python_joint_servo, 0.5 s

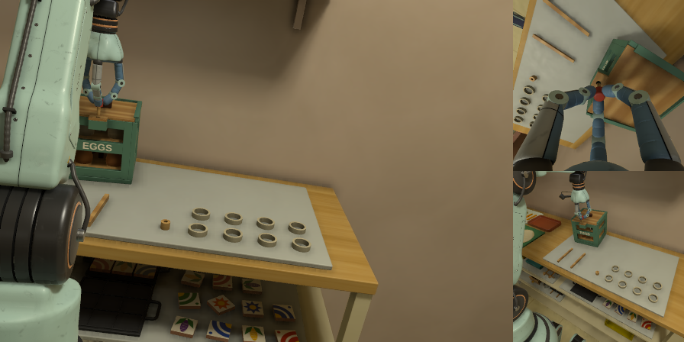R joints -6 16 76 -1 77 3, 510 48 222, 1 0 -100, 100 5 1, 11, tips 0 -12 146, 13 7 146, -12 7 146. Torso joints 209. Base. Camera -518 -192 488, 93 -13 -35, -7 -98 18
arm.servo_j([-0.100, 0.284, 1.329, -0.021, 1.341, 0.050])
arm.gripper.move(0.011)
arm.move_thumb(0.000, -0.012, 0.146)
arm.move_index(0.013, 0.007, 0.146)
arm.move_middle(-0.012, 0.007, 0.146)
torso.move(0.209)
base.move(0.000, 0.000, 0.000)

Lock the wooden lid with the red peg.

arm.servo_j([-0.100, 0.284, 1.355, -0.024, 1.311, 0.053])
arm.gripper.move(0.000)
arm.move_thumb(0.000, 0.000, 0.139)
arm.move_index(-0.004, -0.003, 0.136)
arm.move_middle(0.004, -0.003, 0.136)
